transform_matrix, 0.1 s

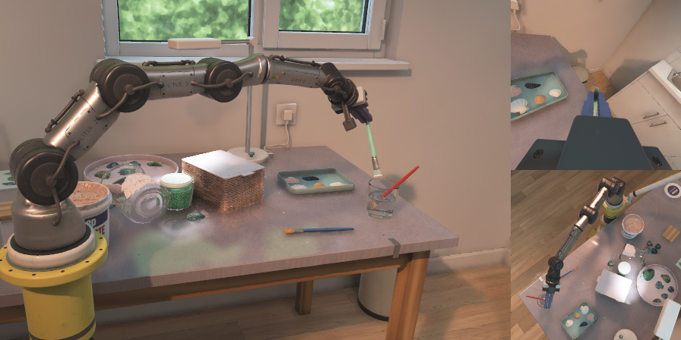R 744 -320 259, 84 -18 -51, 4 -92 38, 7. Camera -459 -617 541, 83 43 -34, 47 -88 4
matrix: 0.542 0.038 0.840 0.744 0.338 -0.925 -0.176 -0.320 0.770 0.379 -0.514 0.259; gripper: 0.007

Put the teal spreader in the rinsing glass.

matrix: 0.542 0.038 0.840 0.742 0.337 -0.925 -0.176 -0.323 0.770 0.378 -0.514 0.240; gripper: 0.000
